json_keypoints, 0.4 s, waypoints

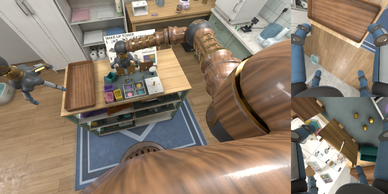R 779 -152 987, 40 -7 -91, 17 99 0, 175, tips 0 -97 179, 143 0 160, 0 97 179, -143 0 160. L 664 353 1161, 40 3 -91, -52 -81 -26, 195, tips 0 110 179, 110 0 179, 0 -110 179, -110 0 179. Camera 63 -25 1728, 44 -19 -88, -40 -91 -1
{"right": {"points": [731.0, -143.6, 1096.9, 762.7, -248.0, 987.4, 796.0, -56.0, 987.4], "thumb": [0.0, -97.5, 178.9], "index": [143.4, 0.0, 159.9], "middle": [0.0, 97.1, 179.0], "ring": [-143.3, 0.0, 160.0]}, "left": {"points": [615.8, 349.0, 1270.5, 608.5, 264.9, 1133.1, 720.3, 440.4, 1188.5], "thumb": [0.0, 109.7, 178.8], "index": [109.8, 0.0, 178.8], "middle": [0.0, -109.7, 178.8], "ring": [-109.8, 0.0, 178.8]}}

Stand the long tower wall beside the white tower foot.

{"right": {"points": [730.9, -142.9, 1075.4, 763.8, -241.8, 965.9, 795.1, -60.5, 966.1], "thumb": [0.0, -92.5, 178.9], "index": [146.4, 0.0, 157.9], "middle": [0.0, 90.5, 179.0], "ring": [-146.3, 0.0, 157.0]}}
